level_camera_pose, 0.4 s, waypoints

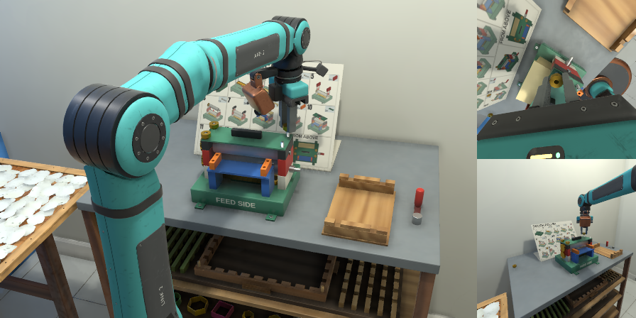R 94 544 1087, 0 100 0, 44 0 -90, 24. Base. Camera 737, -3 50 86, 100 5 0
R523636522500600500544500410024 B500500500

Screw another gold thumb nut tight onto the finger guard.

R523638522500600500543500410013 B501500500
